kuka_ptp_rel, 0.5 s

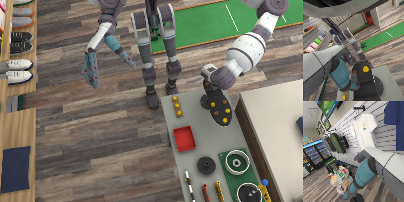R joints -3 141 26 124 -124 62 -14, 700 -286 1490, 80 22 -56, 36 -92 17, 119, tips 21 -14 152, 30 130 154, 6 130 155. L joints 80 42 -83 98 109 -101 -112, 526 160 962, -4 -1 -100, 98 17 -4, 20, tips 24 -30 134, 25 -87 135, 8 -55 93. Torso joints 548. Base. Camera 1260 -233 2255, -48 5 -88, 25 97 -8

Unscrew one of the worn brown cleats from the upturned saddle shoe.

R: PTP_REL {A1 0.23, A2 -0.03, A3 0.04, A4 0.01, A5 0.10, A6 0.03, A7 -0.10}
L: PTP_REL {A1 -1.31, A2 -0.71, A3 -1.79, A4 -0.77, A5 -1.70, A6 2.40, A7 -1.00}
L: GRIP(19.8)
